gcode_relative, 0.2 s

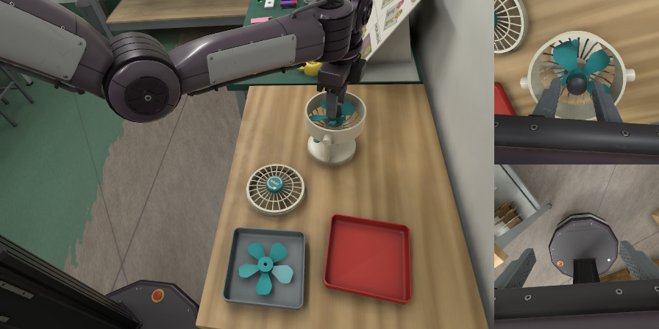R 375 21 935, 0 0 -100, 0 -100 0, 110. L 293 717 947, 1 0 -100, -14 99 0, 41. Base. Camera 518 230 1436, -46 41 -79, 78 61 -14

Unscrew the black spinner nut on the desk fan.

T2 G91 G1 X0.3 Y0.4 Z-7.9 A0.3 B0.2 C-14.4 S41.0
